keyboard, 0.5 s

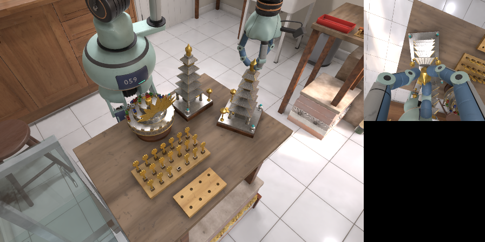R 204 396 566, 0 100 0, -87 0 -50, 17, tips 0 -16 146, 16 4 146, -12 12 146. Base. Camera 655, -2 76 65, 100 3 0

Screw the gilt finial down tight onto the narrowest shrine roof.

> z19 thumb 0 -18 4 index 20 10 5 middle -17 12 5
